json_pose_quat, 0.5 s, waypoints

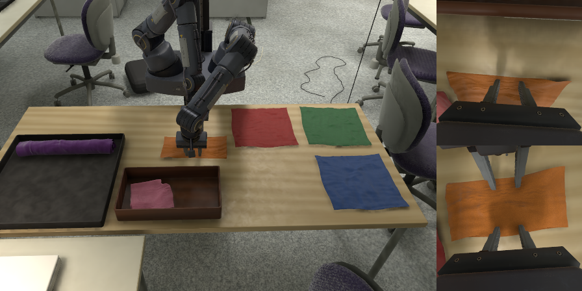R 429 2 16, 29 -1 -96, -4 -100 0, 40. L 533 -3 16, -30 1 -95, -4 -100 0, 40. Base. Camera 1501 57 927, -74 3 -67, 3 100 1
{"right": {"position": [0.429, 0.002, 0.016], "rotation": [0.003, 0.989, -0.022, 0.148], "gripper": 0.040}, "left": {"position": [0.533, -0.003, 0.016], "rotation": [0.004, -0.988, 0.020, 0.150], "gripper": 0.040}, "base": [0.000, 0.000, 0.000]}

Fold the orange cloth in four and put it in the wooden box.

{"right": {"position": [0.429, 0.002, 0.013], "rotation": [0.004, 0.989, -0.021, 0.147], "gripper": 0.030}, "left": {"position": [0.533, -0.003, 0.014], "gripper": 0.030}}
